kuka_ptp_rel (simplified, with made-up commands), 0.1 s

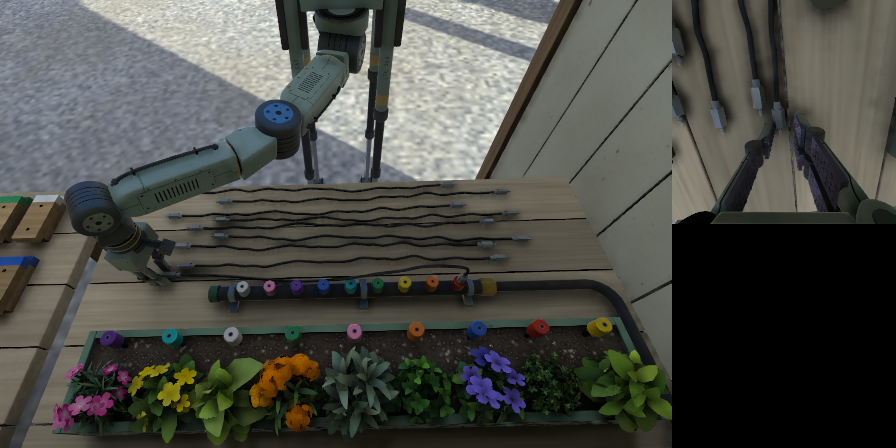R joints 18 92 80 39 -84 -98 39, 785 -420 27, 0 0 -100, 100 -9 0, 24. Torso joints 595. Base. Camera 1123 -18 716, -56 -1 -83, 1 100 -2

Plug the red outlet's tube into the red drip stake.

PTP_REL {A1 0.26, A2 -0.18, A3 0.04, A4 -0.49, A5 0.13, A6 0.21, A7 0.24}
GRIP(23.9)
